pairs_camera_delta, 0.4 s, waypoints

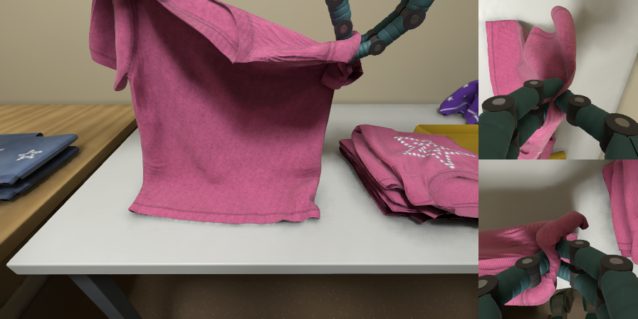R 139 -137 239, -13 63 77, 96 28 -6, 0, tips 0 -12 143, 12 0 145, -12 0 146. L -148 -222 224, 14 61 78, -2 -79 62, 0, tips 0 5 145, 12 -3 147, -12 -3 147. Base. Head 0 34. Camera 254, 0 -83 -56

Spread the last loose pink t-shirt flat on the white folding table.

R: position x=+0 y=+2 z=+35 rotation rx=-0.9 ry=+0.5 rz=+1.0 thumb thumb_x=+0 thumb_y=+24 thumb_z=-13 index index_x=+0 index_y=-19 index_z=-12 middle middle_x=+0 middle_y=-21 middle_z=-13 | L: position x=+1 y=+2 z=+40 rotation rx=-0.9 ry=+0.0 rz=+0.0 thumb thumb_x=+0 thumb_y=-30 thumb_z=-20 index index_x=+0 index_y=+25 index_z=-14 middle middle_x=+0 middle_y=+25 middle_z=-15
